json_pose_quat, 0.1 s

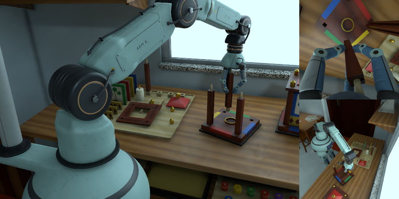R 562 -294 152, -16 4 -99, 6 100 3, 19, tips 0 -18 146, 15 9 146, -15 9 146. Base. Camera -539 -408 660, 82 35 -45, 36 -93 -6
{"arm": {"position": [0.562, -0.294, 0.152], "rotation": [0.082, -0.031, -0.996, -0.017], "gripper": 0.019, "thumb": [0.000, -0.018, 0.146], "index": [0.015, 0.009, 0.146], "middle": [-0.015, 0.009, 0.146]}, "base": [0.000, 0.000, 0.000]}

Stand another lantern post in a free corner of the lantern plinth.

{"arm": {"position": [0.551, -0.345, 0.146], "rotation": [0.084, 0.103, -0.991, -0.005], "gripper": 0.005, "thumb": [0.000, -0.009, 0.142], "index": [0.006, 0.003, 0.141], "middle": [-0.006, 0.001, 0.141]}}
